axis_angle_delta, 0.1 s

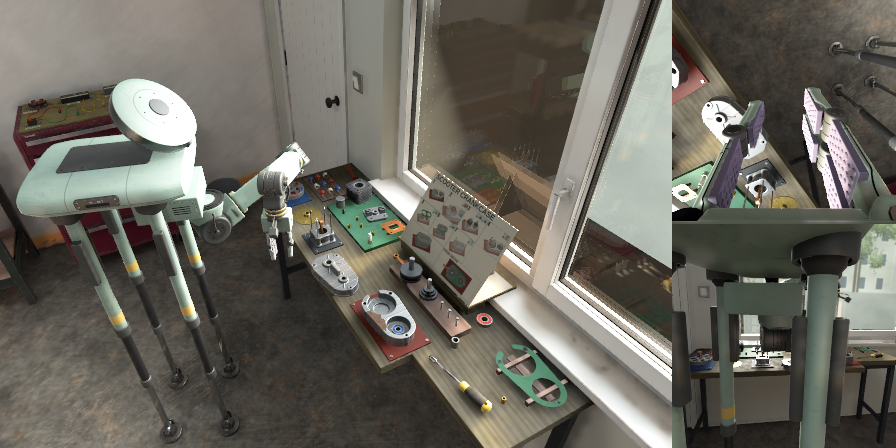R 461 -223 281, 0 -1 -100, -98 20 0, 38. Base. Camera 495 -1347 1209, 10 79 -60, 99 -16 -4

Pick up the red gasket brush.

position: 3.3 4.8 0.1; rotation: 0.03 0.01 1.00 19.0
